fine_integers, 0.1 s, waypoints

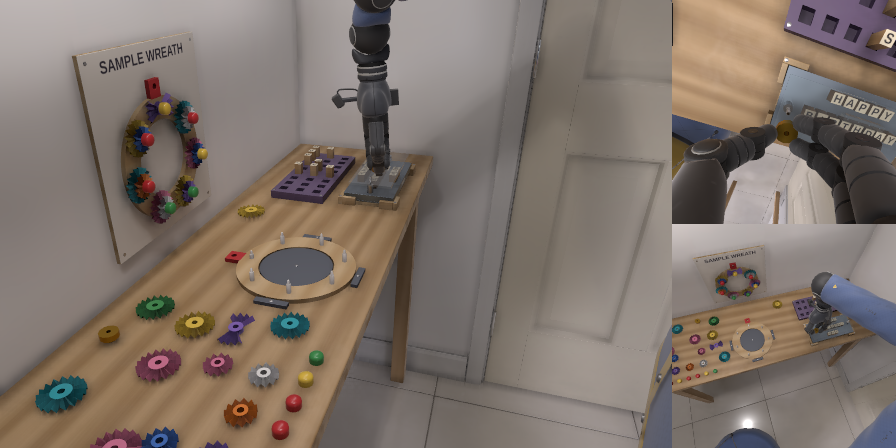R 742 -387 96, -9 -4 -99, 53 -85 -2, 15, tips 0 -19 176, 15 19 178, -15 18 178. Base. Camera 218 540 478, 51 -74 -45, -83 -56 0
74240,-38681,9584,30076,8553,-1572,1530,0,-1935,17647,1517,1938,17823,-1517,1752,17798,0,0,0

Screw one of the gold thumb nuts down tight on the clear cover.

74271,-38745,9497,30095,8414,-1575,133,0,-1130,17357,1517,1237,17610,-1517,1194,17623,6,4,5
